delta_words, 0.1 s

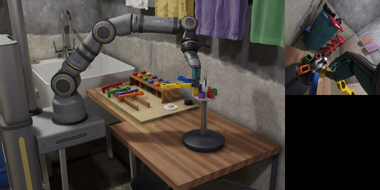R 176 388 1167, -1 100 -2, 1 -2 -100, 7, tips 13 29 105, 18 49 106, 4 49 105. Base. Camera 632, -1 34 94, 100 3 0

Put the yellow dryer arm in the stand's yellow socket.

R left 1 down 4 tipaway 0 close 7t501514495i499490496m500495498 B500500500
